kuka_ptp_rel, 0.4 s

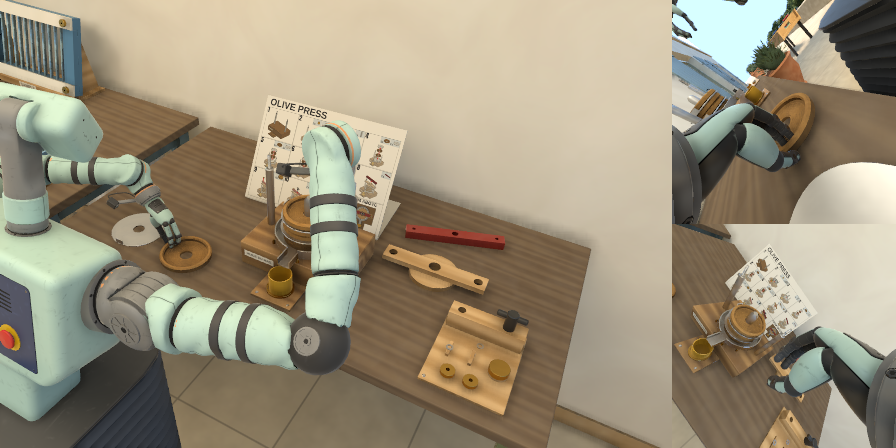R joints 7 98 51 107 141 -112 50, 416 -403 1122, 0 0 -100, 97 25 0, 19, tips 12 24 104, 20 56 105, 5 55 105. L joints 63 58 -56 106 127 -63 -38, 451 79 795, -4 -21 -98, 17 96 -21, 15, tips 12 -25 104, 20 -52 106, 5 -53 105. Torso joints 153. Base. Camera -312 -760 1720, 71 34 -62, 46 -88 5

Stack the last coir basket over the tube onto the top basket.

R: PTP_REL {A1 0.00, A2 -0.01, A3 0.06, A4 0.06, A5 0.02, A6 -0.05, A7 0.08}
R: GRIP(19.3)
L: PTP_REL {A1 -0.02, A2 0.05, A3 0.02, A4 0.06, A5 0.00, A6 0.01, A7 0.00}
L: GRIP(0.0)
L: SET_thumb({thumb_x 2.0, thumb_y -20.6, thumb_z -8.0})
L: SET_index({index_x -2.2, index_y 11.7, index_z -4.4})
L: SET_middle({middle_x -0.4, middle_y 10.0, middle_z -4.9})
